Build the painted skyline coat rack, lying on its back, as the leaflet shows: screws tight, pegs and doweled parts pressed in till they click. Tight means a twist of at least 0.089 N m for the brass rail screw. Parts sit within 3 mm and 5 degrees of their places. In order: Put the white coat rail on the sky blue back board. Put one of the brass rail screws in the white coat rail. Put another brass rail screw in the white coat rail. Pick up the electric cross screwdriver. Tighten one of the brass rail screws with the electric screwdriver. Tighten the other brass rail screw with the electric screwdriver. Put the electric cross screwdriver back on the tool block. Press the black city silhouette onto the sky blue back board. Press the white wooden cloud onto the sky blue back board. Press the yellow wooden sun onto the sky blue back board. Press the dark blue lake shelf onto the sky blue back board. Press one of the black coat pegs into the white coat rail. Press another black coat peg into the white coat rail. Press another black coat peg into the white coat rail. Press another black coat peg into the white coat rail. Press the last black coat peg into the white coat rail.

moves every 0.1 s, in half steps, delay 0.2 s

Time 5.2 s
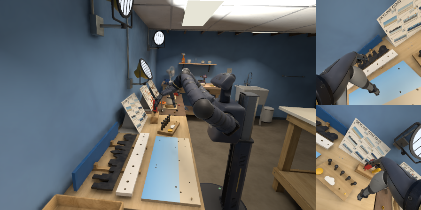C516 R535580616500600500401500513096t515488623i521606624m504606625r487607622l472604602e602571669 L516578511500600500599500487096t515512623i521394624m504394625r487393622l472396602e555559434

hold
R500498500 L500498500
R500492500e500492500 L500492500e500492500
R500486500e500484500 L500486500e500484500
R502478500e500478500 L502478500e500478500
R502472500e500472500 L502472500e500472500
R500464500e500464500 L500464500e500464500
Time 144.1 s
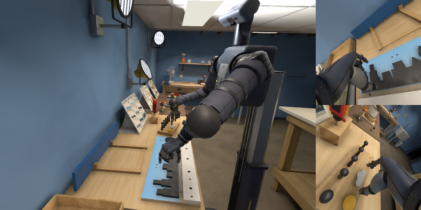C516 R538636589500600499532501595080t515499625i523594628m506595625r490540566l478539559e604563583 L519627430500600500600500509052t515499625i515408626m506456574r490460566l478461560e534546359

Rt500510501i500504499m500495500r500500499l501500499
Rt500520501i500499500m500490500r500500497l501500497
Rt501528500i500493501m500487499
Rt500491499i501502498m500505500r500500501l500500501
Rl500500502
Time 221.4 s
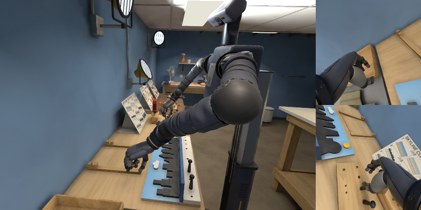C516 R525623589501600500414500450035t515522624i523572625m506572625r490541566l479539560e592512601 L481612392489599499599511509019t515477624i516430625m506457574r490460566l478461560e542525332

R496502528500508500500e500504498
R496502526500506500500e500506498
R495500522500506502500e500504498
R497500520500506502500e502506498
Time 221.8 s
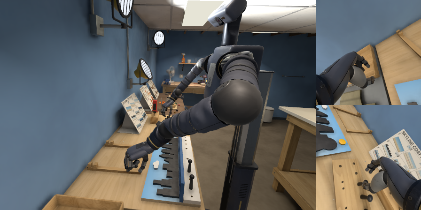C516 R524624595501600500411501455035t515522624i523572625m506572625r490541566l479539560e592513601 L481612392489599499599511509019t515477624i516430625m506457574r490460566l478461560e542525332

R495500520500506502500e500506498
R499502514500504500500e502506500
Re500502500
hold
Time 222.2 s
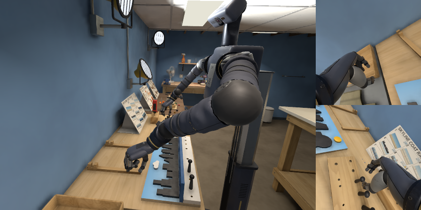C516 R523624599500600500409500458035t515522624i523572625m506572625r490541566l479539560e592514601 L481612391489599499599511509019t515477624i516430625m506457574r490460566l478461560e542525332

hold
hold
hold
hold
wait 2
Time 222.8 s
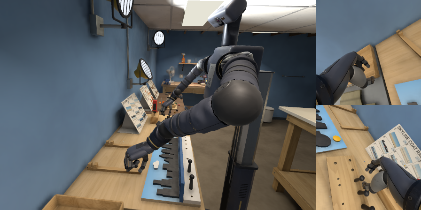C516 R523624600500600500409500459035t515522624i523572625m506572625r490541566l479539560e592515601 L481612392489599499599511509019t515477624i516430625m506457574r490460566l478461560e542525332

R500500498
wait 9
R500500500500494500500
R500500498500488500500
R498500498500482500500
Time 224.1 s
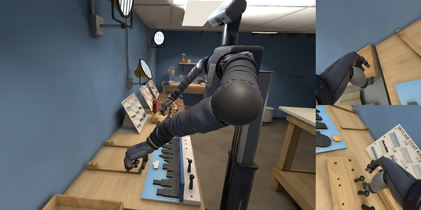C516 R523624600500600500409500458035t515522624i523572625m506572625r490541566l479539560e592515601 L481612392489599499599511509019t515477624i516430625m506457574r490460566l478461560e542525332

R498500500500480500500
R500500500500480500500
R502500500500482500500
R500500502500486500500
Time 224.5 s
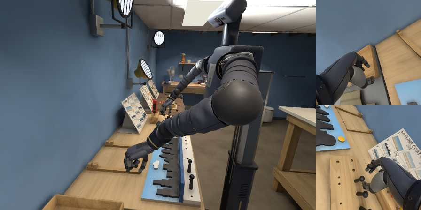C516 R523624599500600500415500447035t515522624i523572625m506572625r490541566l479539560e590515601 L481612392489599499599511509019t515477624i516430625m506457574r490460566l478461560e542525332

R498500502500488500500
R500502500500490500500
R500502500500492500500
R500500500500490500500
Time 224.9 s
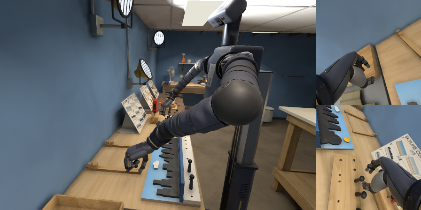C516 R523624600500600500422500438035t515522624i523572625m506572625r490541566l479539560e588516601 L481612392489599499599511509019t515477624i516430625m506457574r490460566l478461560e542525332

R500500500500484500500
R500500500500480500500
R500500500500480500500
R500502500500482500500
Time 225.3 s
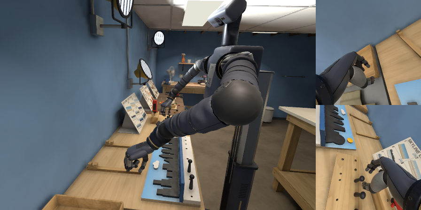C516 R523624599500600500428500430035t515522624i523572625m506572625r490541566l479539560e585516601 L481612392489599499599511509019t515477624i516430625m506457574r490460566l478461560e542525332

R500502500500486500500
R500500500500490500500
hold
hold
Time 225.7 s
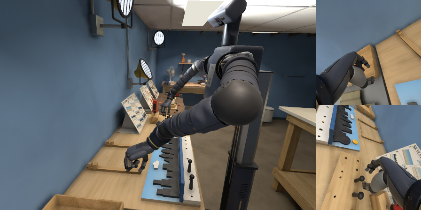C516 R523625600500600500437500422035t515522624i523572625m506572625r490541566l479539560e583517601 L481612392489599499599511509019t515477624i516430625m506457574r490460566l478461560e542525332

hold
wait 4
Re504508500
hold
Re506510500
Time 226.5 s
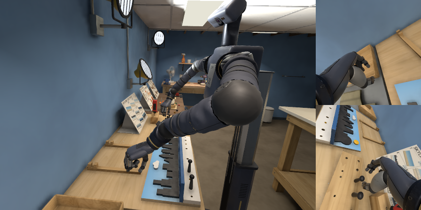C516 R523624600499600500438500421035t515522624i523572625m506572625r490541566l479539560e583518601 L481612392489599499599511509019t515477624i516430625m506457574r490460566l478461560e542525332

R498498500500500500500e508508499 Le500500502
Re510512499
hold
hold
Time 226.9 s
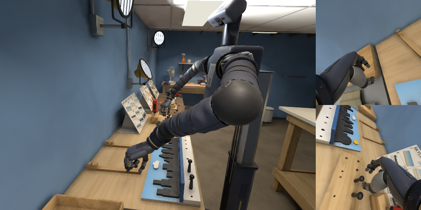C516 R523625599500600500438500421035t515522624i523572625m506572625r490541566l479539560e585519601 L481612392489599499599511509019t515477624i516430625m506457574r490460566l478461560e542525332

Re504504498
hold
Re504506498
Re508508497
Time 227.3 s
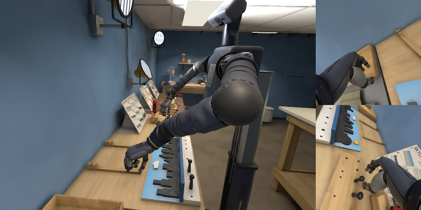C516 R523624600500600500438500421035t515522624i523572625m506572625r490541566l479539560e585520601 L481612392489599499599511509019t515477624i516430625m506457574r490460566l478461560e542525332

hold
Re510514499
hold
hold
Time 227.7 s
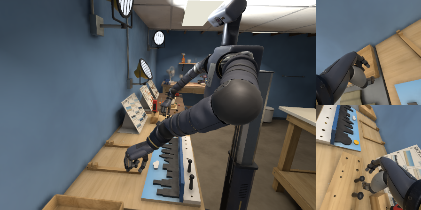C516 R523625600500600500438500421035t515522624i523572625m506572625r490541566l479539560e587521601 L481612392489599499599511509019t515477624i516430625m506457574r490460566l478461560e542525332

Re508510499
hold
Re514514497
Re514518497
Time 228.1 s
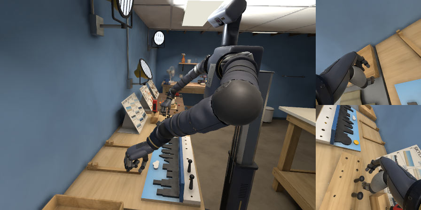C516 R523624599500600500438500421035t515522624i523572625m506572625r490541566l479539560e589523600 L481612392489599499599511509019t515477624i516430625m506457574r490460566l478461560e542525332

Re514520497
Re516522495
Re519526493
Re519532491
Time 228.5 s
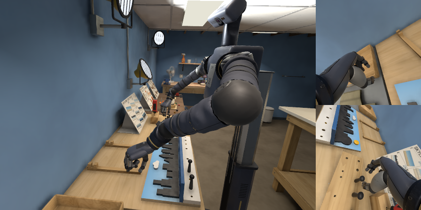C516 R523625600500600500438500421035t515522624i523572625m506572625r490541566l479539560e593527599 L481612392489599499599511509019t515477624i516430625m506457574r490460566l478461560e542525332

Re523538488
Re523542486
Re521544483
hold
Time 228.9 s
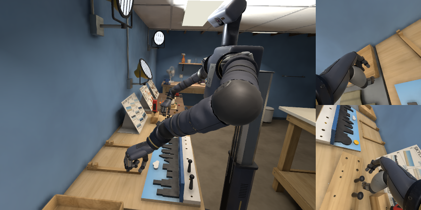C516 R523624600500600500438500421035t515522624i523572625m506572625r490541566l479539560e597535597 L481612392489599499599511509019t515477624i516430625m506457574r490460566l478461560e542525332

hold
hold
hold
R500518500500498500500
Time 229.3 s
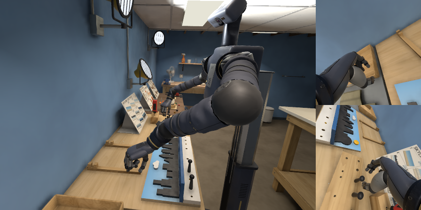C516 R523625600500600500438500421035t515522624i523572625m506572625r490541566l479539560e599538595 L481612392489599499599511509019t515477624i516430625m506457574r490460566l478461560e542525332

R500534502
R500538500
R500532500
R500520498
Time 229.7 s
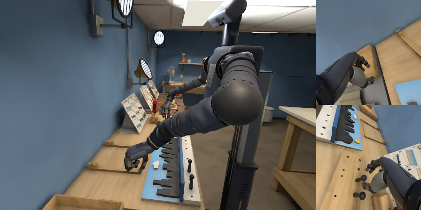C516 R523630600500600500439500421035t515522624i523572625m506572625r490541566l479539560e597544594 L481612392489599499599511509019t515477624i516430625m506457574r490460566l478461560e542525332

hold
hold
Rt500503500i500497500m500496500
Rt500504500i500496500m500495500
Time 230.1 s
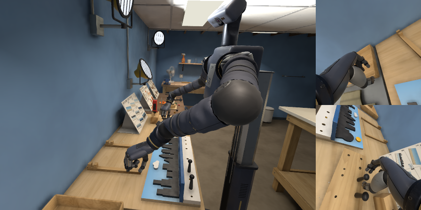C516 R523633600500600500439500421035t515522624i523572625m506572625r490541566l479539560e597546593 L481612392489599499599511509019t515477624i516430625m506457574r490460566l478461560e542525332

Rm500495500
Rt500503501i500496501m500495500
Rt500503501i500496501m500495500
Rt500504500i500495500m500495500
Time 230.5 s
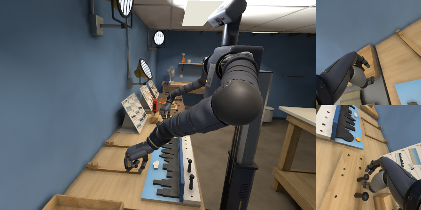C516 R523633600500600500439500421026t515526624i523568625m506567625r490541566l479539560e597546593 L481612392489599499599511509019t515477624i516430625m506457574r490460566l478461560e542525332

Rt500506500i500493500m500495500
Rt500506500i500493500m500495500
Rt499500500i500494500m500499500
Rt500504499i500497499m500498499
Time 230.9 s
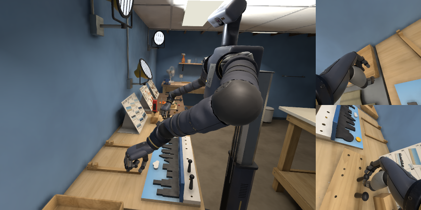C516 R523633600500600500439500421017t515530625i524561626m506561626r490541566l479539560e597546593 L481612392489599499599511509019t515477624i516430625m506457574r490460566l478461560e542525332

Rt501512497i499496498m500495498r500500498l500500499
Rt502519494i499494497m500493497r500500497l501500497
Rt502515496i499494498m500494498
Rt501513496m500494497r500500497l501501497
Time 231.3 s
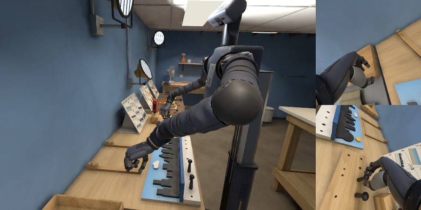C516 R523633600500600500439500421015t515531625i524560626m506561626r490541564l479539558e597546593 L481612392489599499599511509019t515477624i516430625m506457574r490460566l478461560e542525332

Rr500500497l501501497
Ri498493498m499493497
Rt501513496r500500497l500500498
R500498500i499492497l500500498
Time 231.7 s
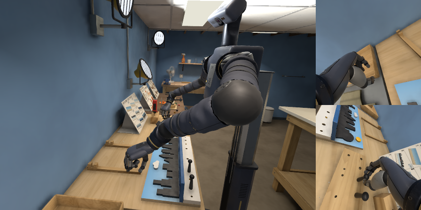C516 R523633600500600500439500421014t515531624i524560626m506561625r490541561l479540555e597546593 L481612392489599499599511509019t515477624i516430625m506457574r490460566l478461560e542525332

R500488502t501514495m500493497r500501497l500500498
R500478502l500501498
R500474500r500501498
R502474496
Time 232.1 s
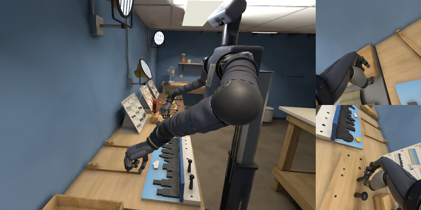C516 R523630600500600500439500421014t515531624i524560625m506560625r490541558l479540552e597544594 L481612392489599499599511509019t515477624i516430625m506457574r490460566l478461560e542525332

R505472478498496500500i498493498r499501499l500501499
R511470457498490500500
R517462429498486502500
R522454407498482502500
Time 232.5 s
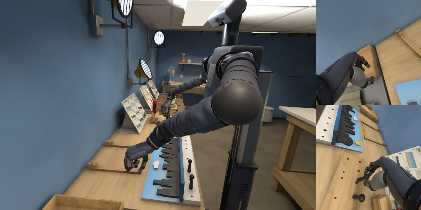C516 R524624595500600500442500419014t515531624i524560625m506560625r490542557l478541551e600538595 L481612392489599499599511509019t515477624i516430625m506457574r490460566l478461560e542525332

R527448392496476502500t502516495m500493497r500501499
R530446386494474502500t502517495i498491497m500492497e543498489
R534446386494472502500e550528477
R536448388494470502500e542538475
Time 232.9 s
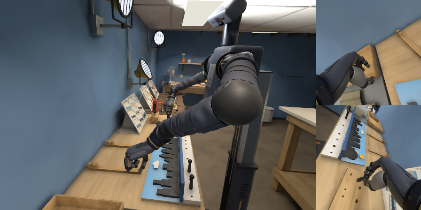C516 R529615576499600498454497411014t515531624i524560626m506560625r490543556l478542551e605530596 L481612392489599499599511509019t515477624i516430625m506457574r490460566l478461560e542525332

R536452388492468501500e527528482
R538456388492468501500e511512491
R542464387490466501500e498502500
R548474385488466499500e483494509
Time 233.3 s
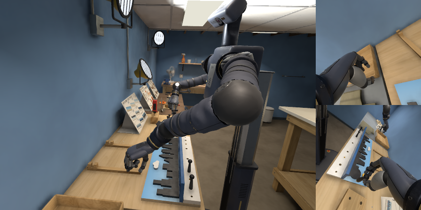C516 R538603548498600492478492403014t516531624i523560626m506560625r490543556l478542551e615536592 L481612392489599499599511509019t515477624i516430625m506457574r490460566l478461560e542525332

R550488385488468499500
R550504385490470499500e457506513
R544522389492474499500e469556490
R535534392494480500500e483598463
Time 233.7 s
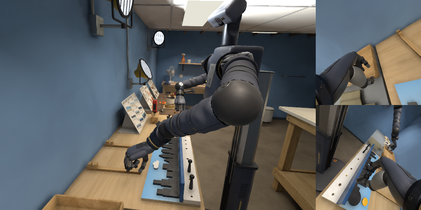C516 R547599526500599486500486401014t516531624i523560626m506560625r490543556l478542551e611536593 L481612392489599499599511509019t515477624i516430625m506457574r490460566l478461560e542525332

R524544389496488500500e486620441
R514552385502492500500e481628423
R502554380508494503500e474630404
R490552379512496503500e467620390
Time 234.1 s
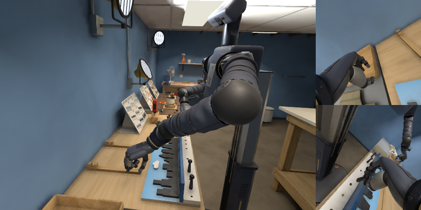C516 R555609498503599484513484402014t516531624i523560626m506560625r490543556l478542551e605561582 L481612392489599499599511509019t515477624i516430625m506457574r490460566l478461560e542525332

R484546389514498503500e462600387
R481536400516500503500e459576393
R483524427514500503500
R487514453508500503500
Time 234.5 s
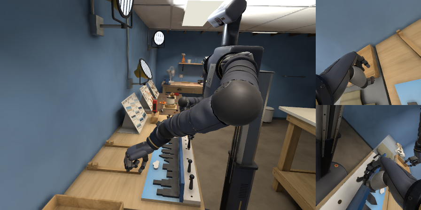C516 R552619477501600493516493401014t516531624i523560626m506560625r490543556l478542551e599580563 L481612391489599499599511509019t515477624i516430625m506457574r490460566l478461560e542525332

R494508478504500500500
R499502492
R500500498
hold
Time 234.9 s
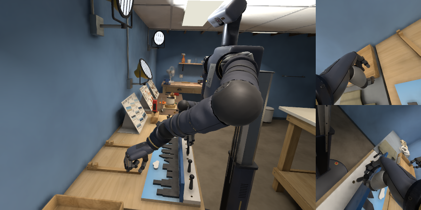C516 R550622468501600500516500401014t516531624i523560626m506560625r490543556l478542551e593587550 L481612391489599499599511509019t515477624i516430625m506457574r490460566l478461560e542525332

hold
hold
R500500500
hold
hold
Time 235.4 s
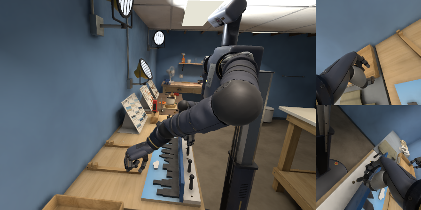C516 R550622467501600500516499401014t516531624i523560626m506560625r490543556l478542551e593587550 L481612392489599499599511509019t515477624i516430625m506457574r490460566l478461560e542525332

R503514508496500502500
R505528516492500501500
R505532516494500502500
R503526508496500502500
R502520504
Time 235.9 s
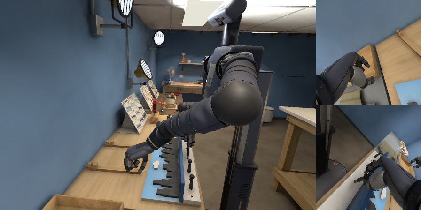C516 R551626470500600496516496401014t516531624i523560626m506560625r490543556l478542551e596585554 L481612392489599499599511509019t515477624i516430625m506457574r490460566l478461560e542525332

R500514500
R500508498
Rt500517495i499491497
hold
